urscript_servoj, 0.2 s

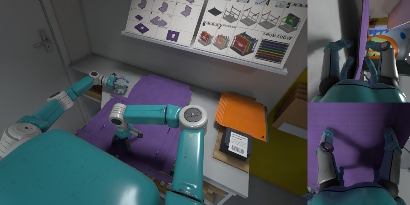R joints 109 16 -84 101 89 -79 -27, 357 68 11, 17 0 -99, -70 71 -12, 126, tips 0 -73 123, 73 0 123, 0 73 123, -73 0 123. L joints 63 46 -34 37 141 -73 130, 675 293 54, 35 -92 -18, 65 11 75, 49, tips 0 31 123, 31 0 123, 0 -31 123, -31 0 123. Torso joints 272. Base. Camera -9 -230 678, 68 31 -67, 46 -89 6
servoj([1.9052, 0.2829, -1.4671, 1.7708, 1.5555, -1.3831, -0.4697]) # right
rq_move(0) # right
set_thumb([0.000, -0.073, 0.123]) # right
set_index([0.073, 0.000, 0.123]) # right
set_middle([0.000, 0.073, 0.123]) # right
set_ring([-0.073, 0.000, 0.123]) # right
servoj([1.0915, 0.8077, -0.5953, 0.6485, 2.4594, -1.2713, 2.2768]) # left
rq_move(155) # left
set_thumb([0.000, 0.031, 0.123]) # left
set_index([0.031, 0.000, 0.123]) # left
set_middle([0.000, -0.031, 0.123]) # left
set_ring([-0.031, 0.000, 0.123]) # left
set_torso([0.272])
set_base([0.000, 0.000, 0.0000])

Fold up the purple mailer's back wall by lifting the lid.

servoj([1.8992, 0.2811, -1.4754, 1.7730, 1.5457, -1.3759, -0.4678]) # right
set_thumb([0.000, -0.072, 0.124]) # right
set_index([0.070, 0.000, 0.124]) # right
set_middle([0.000, 0.072, 0.123]) # right
set_ring([-0.072, 0.000, 0.123]) # right
servoj([1.0927, 0.8072, -0.5967, 0.6548, 2.4571, -1.2664, 2.2799]) # left
set_index([0.032, 0.000, 0.123]) # left
set_middle([0.000, -0.032, 0.123]) # left
set_ring([-0.032, 0.000, 0.123]) # left
set_base([0.000, 0.000, 0.0001])
